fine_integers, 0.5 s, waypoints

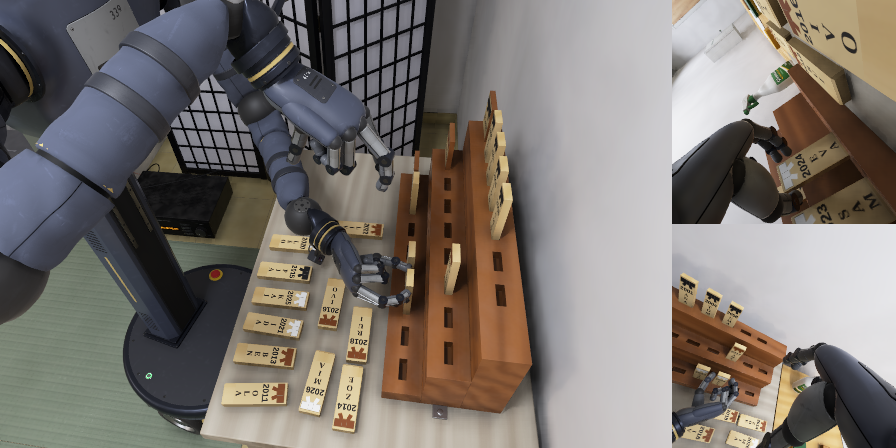R 541 -102 1205, 0 -1 -100, 100 0 0, 96, tips 15 -12 123, 24 105 124, 6 106 125, -10 40 67, -21 39 59. L 624 -41 908, 97 22 -8, -22 98 1, 43, tips 14 -18 124, 24 -76 125, 6 -76 125, -10 -41 57, -22 -41 52. Base. Camera 708 -489 1585, -27 60 -76, 93 36 -5
54057,-10225,120509,22205,22199,-88,9600,1505,-1227,12299,2371,10539,12434,608,10630,12534,-1018,4028,6668,-2108,3884,5941,62396,-4133,90759,-1766,16418,1718,4308,1434,-1773,12435,2390,-7577,12547,594,-7585,12515,-1027,-4099,5718,-2229,-4147,5206,0,0,0

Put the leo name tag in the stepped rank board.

54039,-10224,120520,22211,22205,-56,9600,1492,-1200,12307,2377,10543,12432,543,10631,12533,-1022,4042,6615,-2076,3883,5941,52908,-1269,90539,-2359,22392,1121,4399,1534,-1773,12435,2387,-7692,12545,589,-7699,12512,-1026,-3984,6509,-2097,-3863,5995,-5,-8,-4
